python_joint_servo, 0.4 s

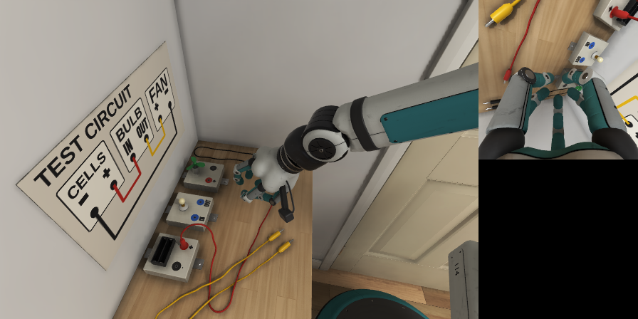R joints 1 7 121 -2 20 19, 617 -12 980, 53 -2 -85, 80 -30 51, 34, tips 0 -25 146, 23 -8 146, 15 20 146, -15 20 147, -23 -8 146. Torso joints 602. Camera 464 326 1452, 33 -61 -72, -88 -47 -1
arm.servo_j([0.017, 0.123, 2.118, -0.033, 0.342, 0.326])
arm.gripper.move(0.034)
arm.move_thumb(0.000, -0.025, 0.146)
arm.move_index(0.023, -0.008, 0.146)
arm.move_middle(0.015, 0.020, 0.146)
arm.move_ring(-0.015, 0.020, 0.147)
arm.move_little(-0.023, -0.008, 0.146)
torso.move(0.602)

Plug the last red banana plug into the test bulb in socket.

arm.servo_j([0.079, 0.228, 1.942, -0.086, 0.719, 0.665])
arm.move_middle(0.014, 0.020, 0.146)
arm.move_ring(-0.014, 0.020, 0.146)
